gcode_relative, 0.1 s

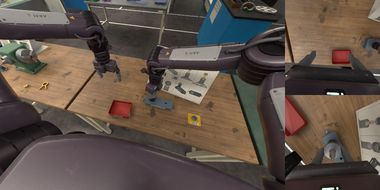R 492 52 958, 0 0 -100, 92 -39 0, 56. L 477 320 1047, 0 0 -100, 0 -100 0, 110. Base. Camera 126 23 1477, 54 15 -83, 26 -96 0

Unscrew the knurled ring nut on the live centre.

T1 G91 G1 X0.0 Y0.0 Z0.0 A0.1 B0.0 C12.2 S46.5
